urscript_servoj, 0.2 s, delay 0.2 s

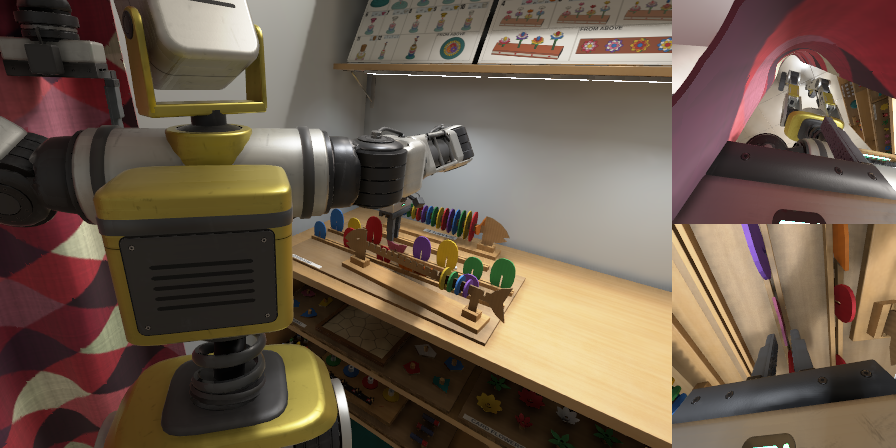R joints 92 53 -119 59 -74 66 144, 509 -459 69, 0 0 -100, -62 78 0, 20. L joints 17 133 37 130 157 -95 52, 186 212 433, 0 0 -100, 0 -100 0, 110. Torso joints 439. Base. Camera -441 -54 520, 90 -21 -38, -21 -98 3
servoj([1.5973, 0.9316, -2.0853, 1.0356, -1.2880, 1.1585, 2.5078]) # right
rq_move(209) # right
servoj([0.3022, 2.3238, 0.6378, 2.2688, 2.7460, -1.6515, 0.9018]) # left
rq_move(0) # left
set_torso([0.439])
set_base([0.000, 0.000, 0.0000])

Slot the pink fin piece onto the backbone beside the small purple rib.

servoj([1.5935, 0.9321, -2.0846, 1.0369, -1.2898, 1.1524, 2.5062]) # right
